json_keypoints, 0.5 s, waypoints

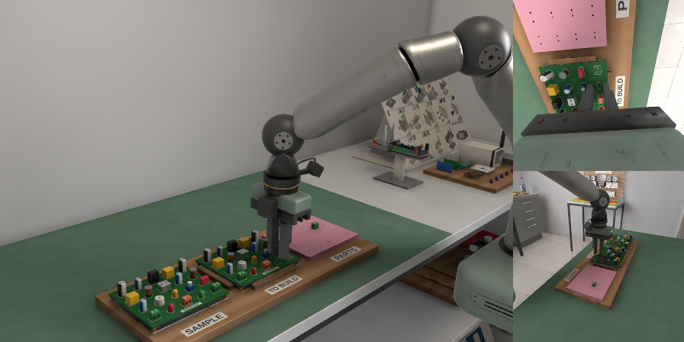R 353 483 912, 0 0 -100, -100 -1 0, 18. Camera -306 1200 1397, 67 -67 -32, -70 -72 3
{"arm": {"points": [352.6, 483.5, 1032.5, 371.4, 483.5, 912.5, 333.7, 483.2, 912.5]}}

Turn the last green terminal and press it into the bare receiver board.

{"arm": {"points": [406.7, 328.5, 1041.7, 425.5, 328.3, 921.7, 387.8, 328.1, 921.7]}}
